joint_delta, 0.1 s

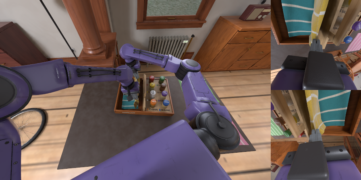R joints 84 39 97 85 -46 -140 -53, 539 -242 141, -14 -25 -96, 46 84 -29, 2. L joints 129 -13 52 88 -9 -53 45, 383 -157 140, -14 -25 -96, -46 -84 28, 2. Torso joints 735. Base. Head -25 55. Camera 116 -30 640, 52 -24 -82, -42 -91 0

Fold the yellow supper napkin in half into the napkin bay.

R483458499460478498497501 L477525483518484529468501 B500500500 E500500
